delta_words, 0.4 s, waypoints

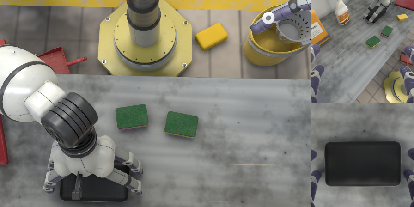R -170 970 9, 0 94 -34, -100 0 2, 202, tips 29 -124 230, 29 124 231, -29 124 231, -29 -124 231. L 327 700 267, -57 68 -46, -64 -2 76, 202, tips 29 117 235, 29 -117 234, -29 -117 234, -29 117 234. Camera 1006, 0 97 23, 100 0 0

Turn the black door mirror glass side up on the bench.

R right 0 tipnear 1 close 2t500509504i500484505m500484505r500516505 L right 0
